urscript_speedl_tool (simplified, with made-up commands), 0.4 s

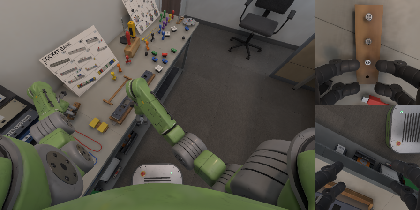R -81 684 320, 0 100 0, 2 0 -100, 71, tips 18 -44 147, 18 44 146, -18 44 146, -18 -44 146. L -562 772 367, 1 100 -1, 99 -1 -12, 20, tips 18 18 131, 18 -18 131, -18 -18 131, -18 18 131. Base. Camera 799, 0 87 49, 100 0 0

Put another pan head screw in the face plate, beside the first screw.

right: speedl(in_tool([-0.001, -0.001, 0.000, 0.00, 0.00, 0.00]), a=5)
right: rq_move(109)
right: set_thumb([0.000, 0.000, 0.000])
right: set_index([0.000, 0.000, 0.000])
right: set_middle([0.000, 0.000, 0.000])
right: set_ring([0.000, 0.000, 0.000])
left: speedl(in_tool([0.000, 0.000, 0.007, 0.00, 0.00, 0.00]), a=5)
left: rq_move(215)
left: set_thumb([0.000, 0.000, 0.000])
left: set_index([0.000, 0.000, 0.000])
left: set_middle([0.000, 0.000, 0.000])
left: set_ring([0.000, 0.000, 0.000])
set_base([0.000, 0.000, 0.000])
